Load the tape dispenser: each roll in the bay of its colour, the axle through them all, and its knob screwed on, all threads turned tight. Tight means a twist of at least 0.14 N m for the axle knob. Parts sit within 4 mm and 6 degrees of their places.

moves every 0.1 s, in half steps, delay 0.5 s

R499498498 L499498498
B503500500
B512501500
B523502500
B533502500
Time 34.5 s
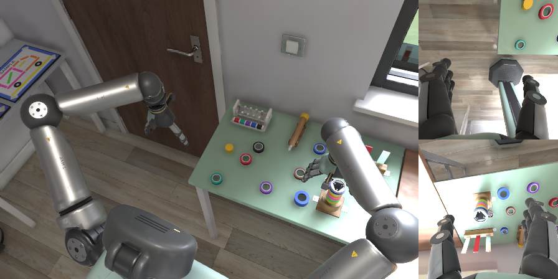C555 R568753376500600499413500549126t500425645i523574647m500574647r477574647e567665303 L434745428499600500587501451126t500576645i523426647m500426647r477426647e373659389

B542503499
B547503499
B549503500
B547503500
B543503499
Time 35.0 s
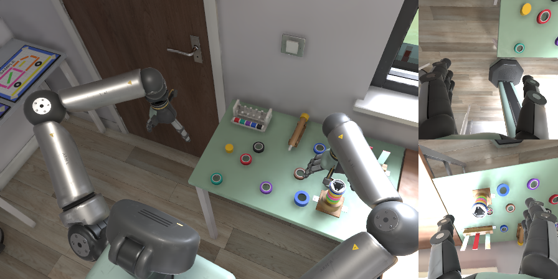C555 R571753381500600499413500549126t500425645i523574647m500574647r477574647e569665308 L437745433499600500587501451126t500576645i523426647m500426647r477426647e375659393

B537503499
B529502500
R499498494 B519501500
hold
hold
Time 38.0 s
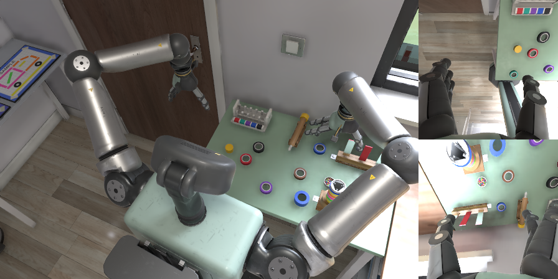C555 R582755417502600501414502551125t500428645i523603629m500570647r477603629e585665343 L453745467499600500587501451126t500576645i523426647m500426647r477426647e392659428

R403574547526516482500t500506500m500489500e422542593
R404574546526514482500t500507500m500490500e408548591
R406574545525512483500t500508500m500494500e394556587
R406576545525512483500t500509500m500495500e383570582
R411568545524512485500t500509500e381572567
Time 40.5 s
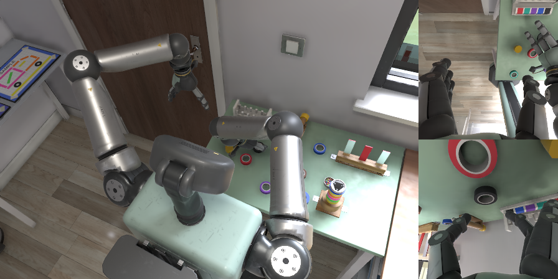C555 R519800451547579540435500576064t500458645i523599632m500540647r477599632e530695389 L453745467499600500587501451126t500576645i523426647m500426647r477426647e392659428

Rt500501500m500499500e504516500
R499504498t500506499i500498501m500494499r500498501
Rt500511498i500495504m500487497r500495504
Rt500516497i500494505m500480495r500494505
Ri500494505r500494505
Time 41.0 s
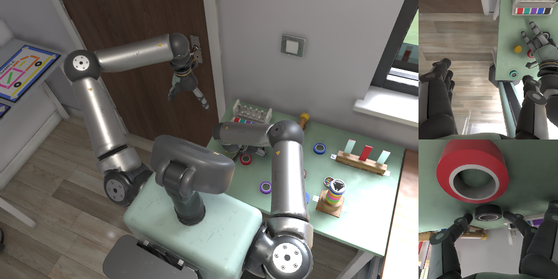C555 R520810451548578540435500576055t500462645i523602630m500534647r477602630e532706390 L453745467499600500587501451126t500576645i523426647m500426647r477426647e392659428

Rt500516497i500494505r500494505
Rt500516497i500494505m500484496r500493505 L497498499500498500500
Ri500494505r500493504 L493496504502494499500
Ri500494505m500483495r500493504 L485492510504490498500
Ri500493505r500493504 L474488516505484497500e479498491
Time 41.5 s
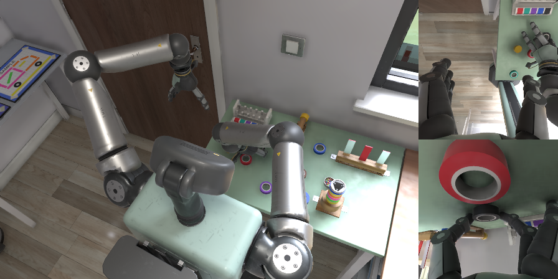C555 R520810451548578540435501576044t500465645i523599632m500527646r477597633e533708390 L453745467499600500587501451126t500576645i523426647m500426647r477426647e392660427

Ri500492506r500493504 L464486521506478495500e469496485
Rr500493504 L455484526508474494500e461500482
L445484529510468493500e453506479
Rr500496502 L441484529511464490500e449510475
L436486529510460488500e443514473
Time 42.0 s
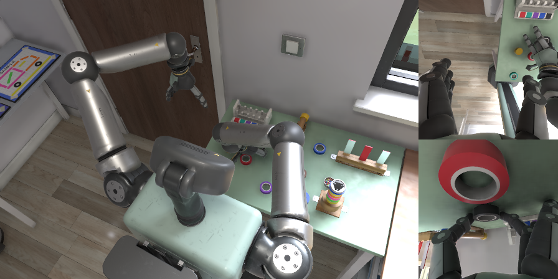C555 R520810451547578540435500576044t500466645i523597634m500527646r477587640e533708390 L451744469500600502590501456126t500576645i523426647m500426647r477426647e390660427

L432490529509456486500e440522473
L428494526507452483500e437528470
L429502524506450481500e436536468
L432510522505450479500e437544470
L440518518501450477500e440554473
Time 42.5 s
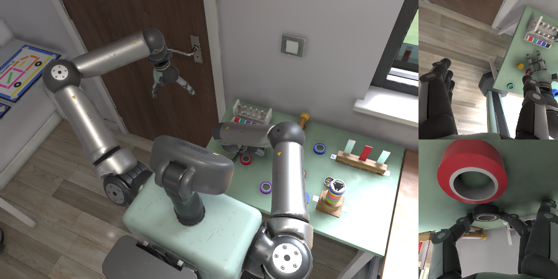C555 R520810451547578541435500576044t500466645i523595636m500527646r477579645e533707390 L437741477507599511598495483126t500576645i523426647m500426647r477426647e378661421

L451526514500450475500e447560476
L464536512497450472500e450572481
L479542511496452471500e459574487
L494546510494456471500e467578493
L514550509491460471500e479582502
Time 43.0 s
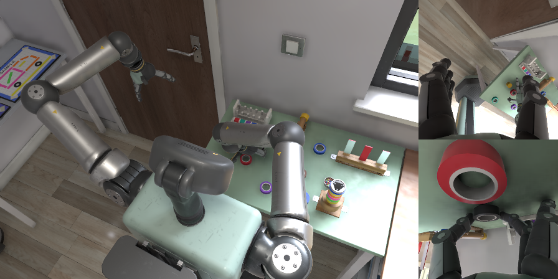C555 R520810451547578541435500576044t500466645i523595636m500527646r477578645e533707390 L418742484517596521593477527126t500576645i523426647m500426647r477426647e360670412

L533550507489462470500
L550548505489466470500e497584515
L565542507490470472500e508580523
L582536505488474473500e515578528
L589532501486478473500e525570534
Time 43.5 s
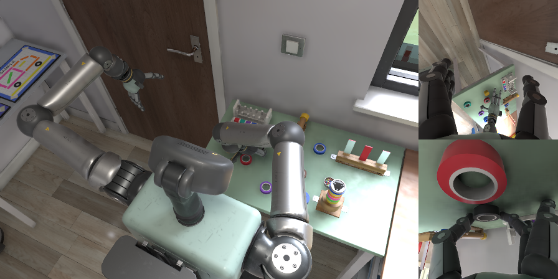C555 R520810451547578541435500576044t500466645i523594636m500527646r477578645e534707390 L412753488532590528563458565126t500576645i523426647m500426647r477426647e348689408

L598520501487482475500e534562539
L603512498489486479500e539554540
L604504495490488481500e546544544
L603498493489490483500e546536541
L599494491491494487500e549526542
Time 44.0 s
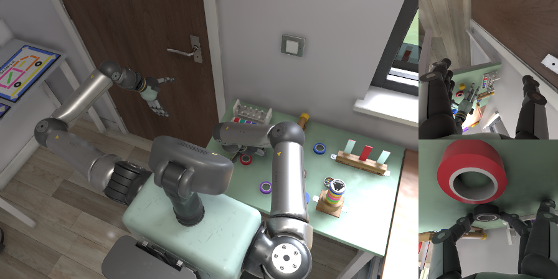C555 R520810451547578541435500576044t500466645i523594636m500527646r477578645e534707390 L429765491548583529529454584126t500576645i523426647m500426647r477426647e348711412

L591490488493496488500e544518536
L583488486494496489500e541516530
L572486487495496491500e540510529
L561486488496496493500e533504523
L552486486497498495500e532502522
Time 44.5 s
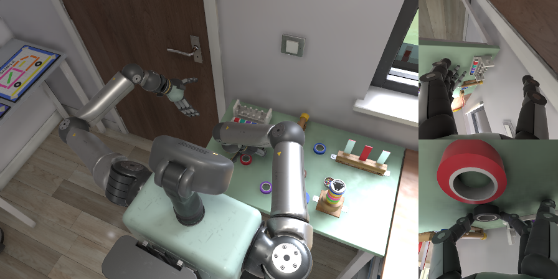C555 R520810451547578541435500576044t500466645i523594636m500527646r477578645e533707390 L458767490559576527510460591126t500576645i523426647m500426647r477426647e359725423

L541490488498500496500e524500517
L529492491498500496500
L517494493
L507496496
hold
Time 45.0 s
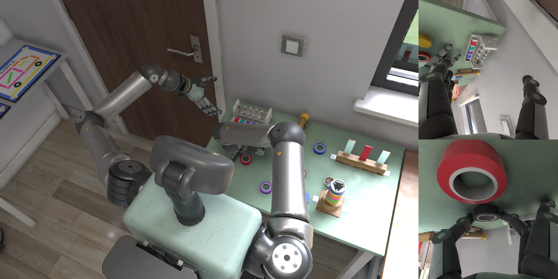C555 R520810451547578541435500576043t500466645i523594636m500527646r477578645e533707390 L478764487564572526504464593126t500576645i523426647m500426647r477426647e369728431

hold
hold
hold
hold
L503496496
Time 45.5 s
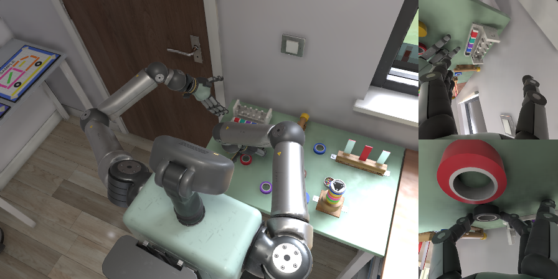C555 R520810451547578541435500576044t500466645i523594636m500527646r477578645e533707390 L483763486565571525503465594126t500576645i523426647m500426647r477426647e373728434

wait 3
R503488496 L511502499500500504500t500497500i500503500m500503500r500503500
R506468495498502501500 L523508501498502513500t500494500i500506500m500506500r500506500
R525438487493502508500 L540520504496506522500t500491500i500509500m500509500r500509500
R546418476486500516500 L554536503495510534500t500490500i500510500m500510500r500510500e606482551
R574416461482500521500e602410458 L565554504492512545500t500490500i500510500m500510500r500510500e634454556
R593428449479500525500e615416440 L570566504490514550500i500504500m500504500r500504500e659436550
R598442446479500525500e618442429 L565566507490516550500t500498500i500499500m500499500r500499500e671432532
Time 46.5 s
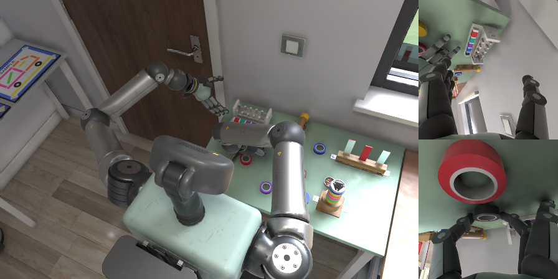C555 R519809451547579541435500576043t500467645i523592638m500527646r477578645e534707390 L484763486565572525503465594126t500575645i523427647m500427647r477427647e375728435

R595454445481500524500e609468427 L558562508490516546500t500496502i500504501m500504501r500504501e679436510
R587462450483500520500e589480433 L547548507491512539500t500503500i500502500m500502500r500502500e666450489
R577470457486500516500e570488440 L537534506493508531500t500500499e650466476
R569476459487500514500e557494445 L530528505495508525500t500495500i500501500m500501500r500501500e648482459
R582476455486500516500e556496439 L523532501493506522500t500480501i500508501m500508501r500508501e660498439
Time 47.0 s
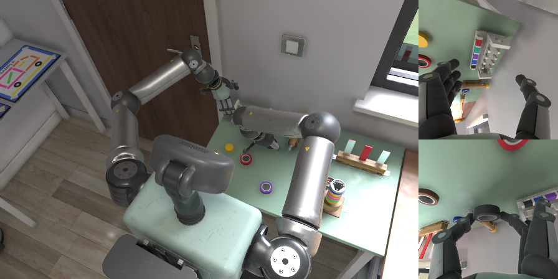C555 R534791443535589530435500576043t500467645i523589640m500528646r477578645e556688381 L498775488539591514523476594103t500561646i523441647m500441647r477441647e405720447

R600476445483500520500e558498434 L523518501495504516500t500499499i500500499m500500499r500500499e658512422
R610478442483500520500e551500435 L522492504501504506500t500494500i500503500m500503500r500504500e617516430
R602482444484500517500 L514480504t500508498i500496499m500496499r500496499e553510463
R578486455489500513500 Le515506490
R549492472492500506500
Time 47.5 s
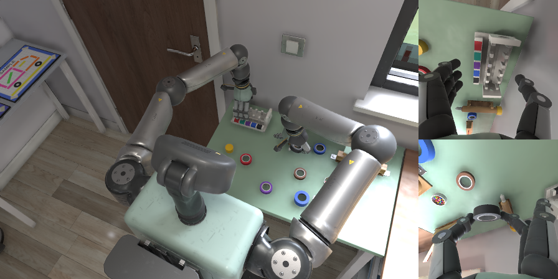C555 R557782431518597516435499576043t500467645i523589640m500528646r477578645e580682362 L510789489507600502540496592100t500560646i523442647m500442647r477442647e448708444

R526498484495500503500
hold
R501498497
hold
hold
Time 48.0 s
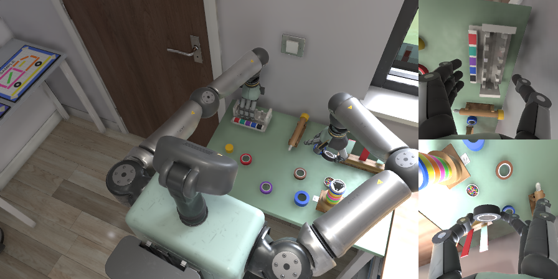C555 R583777416500600503435498576043t500467645i523589640m500528646r477578645e593681345 L516790490500600500542500591095t500557645i523444647m500444647r477444647e471709432

hold
hold
R496498500
R494498501
hold
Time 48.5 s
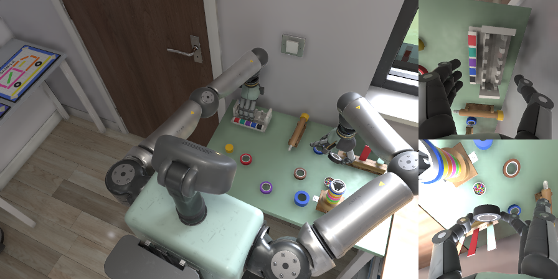C555 R586777414499600500435499576043t500467645i523589640m500528646r477578645e594681343 L515790490500600500542500591099t500559645i523443647m500443647r477443647e471710432

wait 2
L493510490
L492524489e479508516
L490538485502502499500e453508531
L488548481e449510531
L490550485e476516515
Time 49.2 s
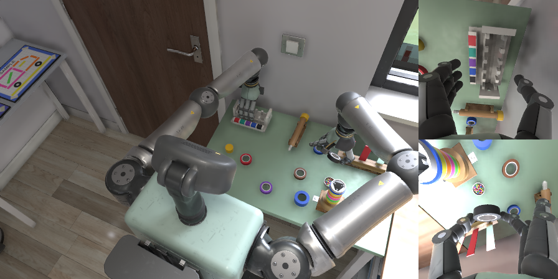C555 R586777415499600500435499576043t500467645i523589640m500528646r477578645e593681344 L515790490500600500542500591099t500559645i523443647m500443647r477443647e471710432

L493546490500502500500t500495500i500502500m500502500r500502500e502520499
L497534495t500491500i500505500m500505500r500505500e511520492
L498522496t500489500i500509500m500509500r500509500
R497498499 L495510496t500501500i500511500m500511500r500511500
L495504494i500511500m500511500r500511500
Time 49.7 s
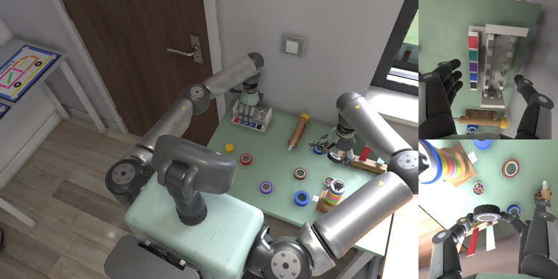C555 R586777415499600500435499576043t500467645i523589640m500528646r477578645e594681344 L514798488500600501543499590099t500559645i523443647m500443647r477443647e462711437

Lt500496501i500501500m500501500r500501500
Lt500484501i500503500m500503500r500503500
Lt500472499i500507500m500507500r500507500
Lt500471498i500510500m500510500r500510500
Lt500469497i500517499m500517499r500517499
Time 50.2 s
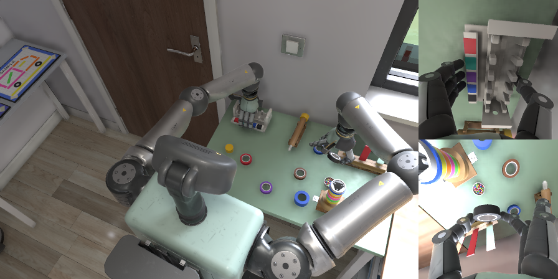C555 R586777415499600500435499576043t500467645i523589640m500528646r477578645e593681344 L514806488500600501543499590086t500555644i523451646m500451646r477451646e462714438

Lt500468496
L493500490t500467496
L489498479
L482498466
L477498451497498499500
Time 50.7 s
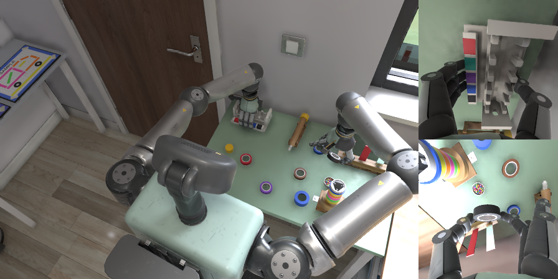C555 R586777415499600500435499576043t500467645i523589640m500528646r477578645e593681344 L514806488500600501543499590080t500552645i523455647m500455647r477455647e462714437

L471498441e437488526
L471498436e444480523
L471498436
L477498449e467490511
L481498460t500474498i500511499m500511499r500511499e481484503
L487500475t500491500i500504500m500504500r500504500
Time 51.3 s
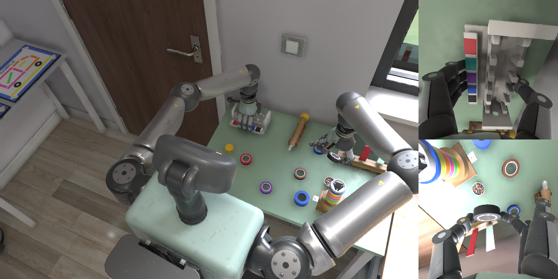C555 R586777415499600500435499576043t500467645i523589640m500528646r477578645e594681344 L512806483500600501543499590079t500553645i523456647m500456647r477456647e453712442

L493502486t500501500i500499500m500499500r500499500
hold
Li500498500m500498500r500498500
Lt500499500i500498500
Lt500501500i500496500m500496500r500496500
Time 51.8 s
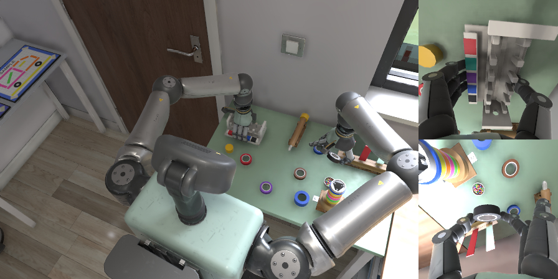C555 R585777415499600500435499576043t500467645i523589640m500528646r477578645e593682344 L506806471500600501543499590079t500553645i523456647m500456647r477456647e440707446

Lt500502500i500493500m500493500r500493500
Lt500501501
Lt500500501
R496498500 L498496501t500499501
R486498507501504502500 L500484500
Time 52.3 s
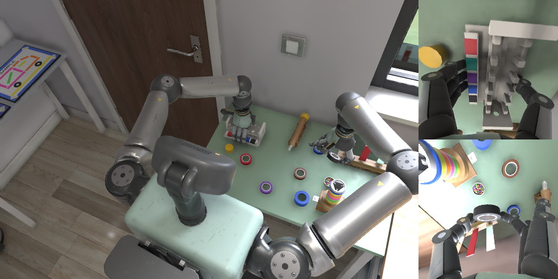C555 R585777415499600500435499576043t500467645i523589640m500528646r477578645e593682344 L505806469500600501543499590084t500557644i523454647m500454647r477455647e439707446

R474498518504510507500 L499464498t500499500
R454498538506520515500 L499430498t500499500
R435498552508530523500 L492404502499500498500t500499500e486434496
R417500566508540532500 L467400515499494489500t500498500e446432501
R408502573507546539500 L439412530498488483500
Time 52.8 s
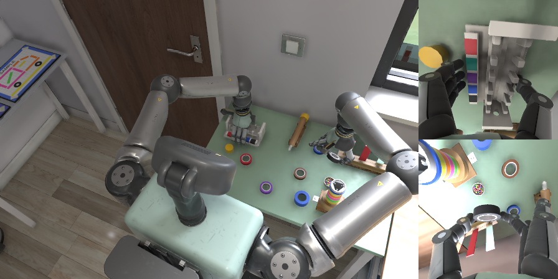C555 R585777415499600500436499576043t500467645i523589640m500528646r477578645e593682344 L505806469500600501543499590091t500557645i523448647m500448647r477448647e439707446

R403504578505552545500 L412436544498484479500t500498500
R402506581503554548500e493568531 L397454554499484476500
R404510580498552553500e489570531 L390472558497484477500
R406514579494548553500 L394482556498486479500
R409520577491546552500 L399490553498488483500e408516480
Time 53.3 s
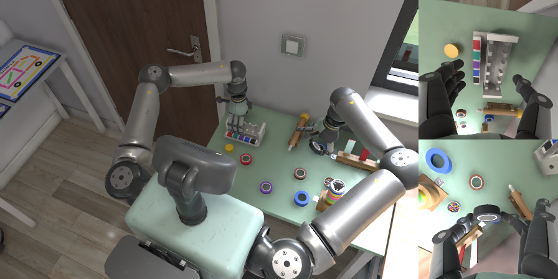C555 R569777429480598509460484590043t500467645i523589640m500528646r477578645e592687350 L501785472505600501540497592090t500556645i523448647m500448647r477448647e432694446

R410522574490542550500 L410494547499490485500e432512482
R418526568490534546500 L434498534499492489500e457510487
R429528558492524536500 L460500519499496494500
R449522540494516523500 L481496508
R470514525498508513500
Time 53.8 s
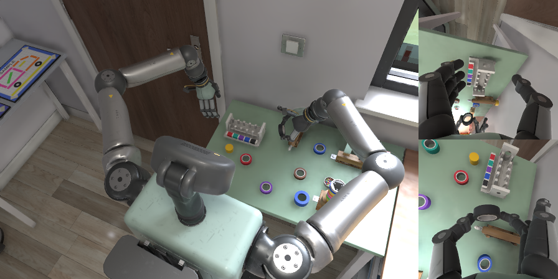C555 R542780452446581524516482597043t500467645i523589640m500528646r477578645e590705358 L474776487526597501525492596089t500555645i523448647m500448647r477448647e397694445

R487506509501504506500
hold
L501498497
hold
hold
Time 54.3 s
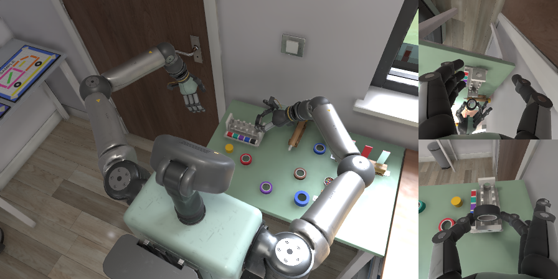C555 R523787468430563533543500590043t500467645i523589640m500528646r477578645e580723368 L461776494533594501520492598089t500555645i523448647m500448647r477448647e384696441

hold
R502498495
R503498494
hold
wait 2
R501512497500498500500
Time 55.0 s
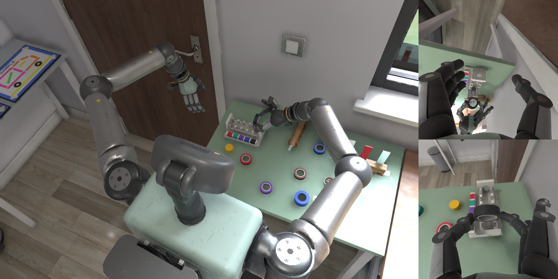C555 R522787469429562534544500590043t500467645i523589640m500528646r477578645e578725368 L461776494532595501520492598089t500555645i523448647m500448647r477448647e384696441

R503528496
R502542495500498500500
R502550495500496500500
R503548496
R503538496
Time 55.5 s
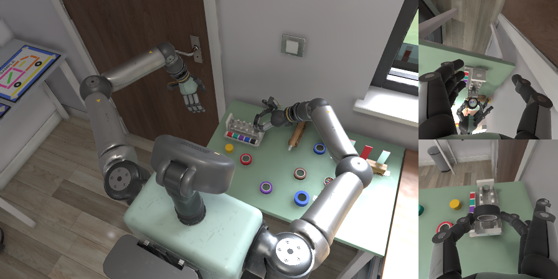C555 R522787468429562534543500590043t500467645i523589640m500528646r477578645e579725368 L461776494532595501520492598089t500555645i523448647m500448647r477448647e384696441

R500526496
R501516497t500511498m500486497
R501508497t500504499m500495499
Rt500499500m500500499
R501500497m500500499
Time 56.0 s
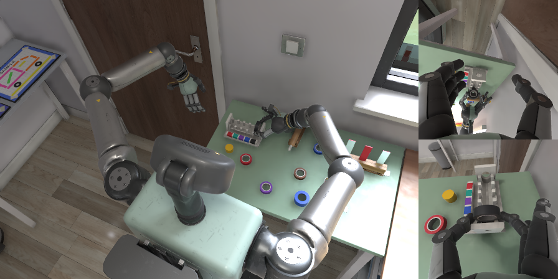C555 R523800468428562532541501591043t500467645i523589640m500528646r477578645e574730370 L461776494532595501520492598089t500555645i523448647m500448647r477448647e384696441

Rt500499500m500500499
Rt500499500m500501500
Rt500497500m500502500
Rt500494500i500504497m500507501r500508496
Rt500495500i500509493r500514492
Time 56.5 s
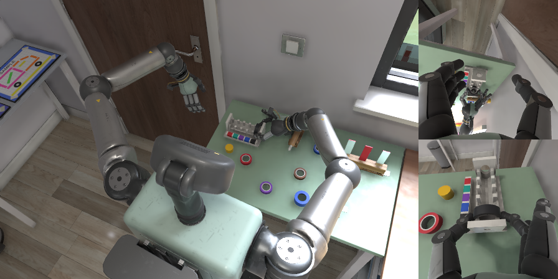C555 R523803468428562532541501591047t500466645i523589640m500529646r477578645e573732371 L461776494532595501520492598089t500555645i523448647m500448647r477448647e384696441

Rt500498500r500515491
Ri500506495r500513491 Lt500501500i500495500m500498500r500495500
Rt500501500r500511491 Lt500508502i500483499m500491501r500483498
Ri500504497r500508493 Lt500514502i500465493m500484501r500465493
Ri500505496 Lt500517500i500464489m500482499r500464489
Rr500503498 Lt500511500i500470486m500487499r500469485
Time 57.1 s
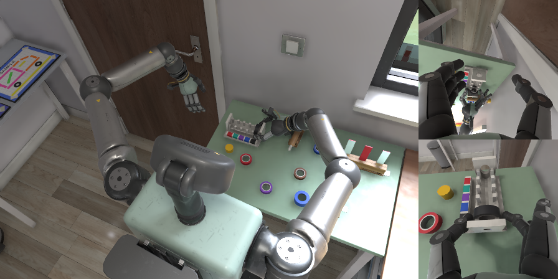C555 R523803468428562532541501591057t500461645i523591639m500535646r477585642e573732371 L461776494532595501520492598089t500555645i523448647m500448647r477448647e384696441

Ri500504497 Lt500509498i500483488r500482488
Ri500504497 Li500490492
Ri500504497 Lr500495496
Ri500504496
R500484496i500504496 Lr500499499
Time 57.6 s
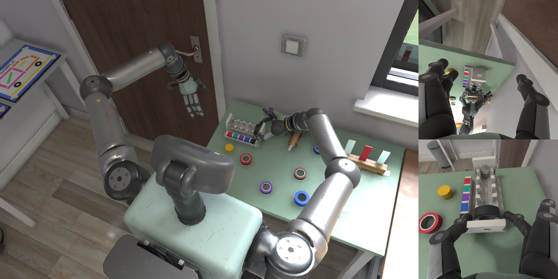C555 R523803468428562532541501591058t500461645i523595635m500537647r477601630e573732371 L461776494532595501520492598116t500567647i523416642m500433648r477416642e384696441

R500466496t500499500i500503497m500501500
R498444492508496494500t500497500m500503500
R493426488517490484500e533456485
R481430476531480473500e540450477
R467454463542470460500e537458472
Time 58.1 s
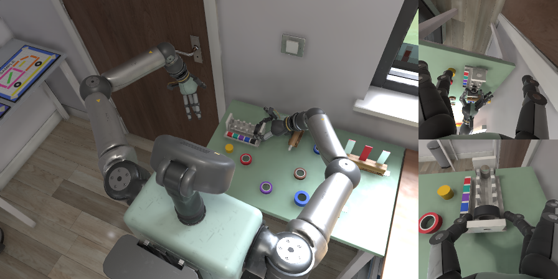C555 R523803468428562532541501591058t500461645i523600632m500537647r477603629e573732371 L461776494532595501520492598126t500575645i523398630m500426647r477397629e384696441

R459480452544466454500e528466481
R454492447545464452500e521466484
R451500445542462451500
R450504443539462450500
R449508441537460449500
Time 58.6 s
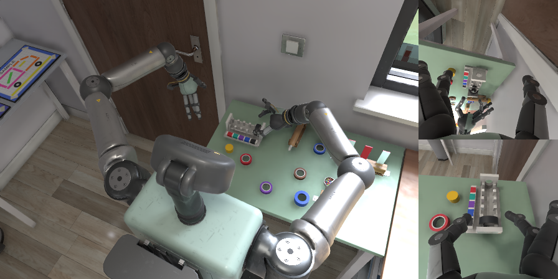C555 R521789466433566535533484593063t500459645i523602629m500539647r477603629e581723366 L461776494532595501520492598126t500576645i523398629m500426647r477397629e384696441

R448512439534460448500e483466520
R444516437530460446500e468464535
R443518435529458444500e455464544
R441520434527458443500e439468552
R442522433524458442500e421466560
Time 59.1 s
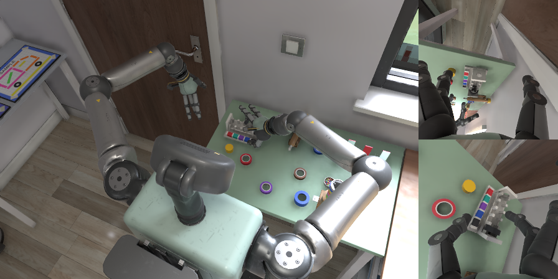C555 R509787453453576544484443581064t500459645i523602629m500539647r477602629e586714362 L461776494532595501520492598126t500576645i523398629m500426647r477397629e385696441

R440520432521458441500e396468568
R438520429518460441500e366472572
R438518429514462445500e351476565
R443514435511466451500e347480549
R457510448507476462500
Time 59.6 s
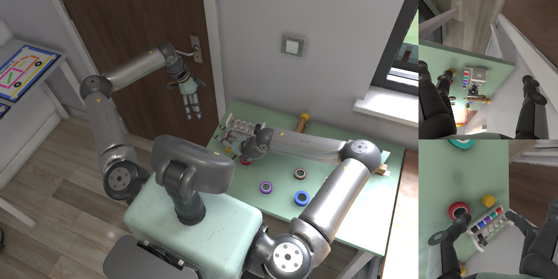C555 R494792436474581553428447545064t500459645i523602629m500539647r477602629e577705371 L461776494532595501520492598126t500576645i523398629m500426647r477397629e385696441

R472504463505486475500
R484502479502494487500
hold
hold
hold
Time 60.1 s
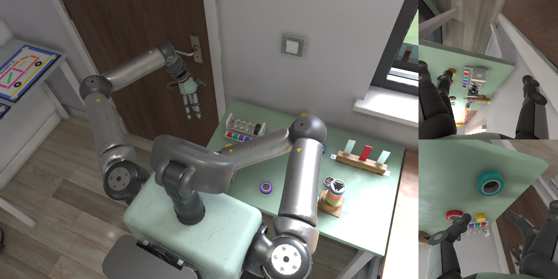C555 R478797419494580560401489506064t500459645i523602629m500540647r477602629e542697388 L461776494533595501520492598126t500576645i523398629m500426647r477397629e385696441

hold
hold
R500510500
R501526502
R502540504e513542502
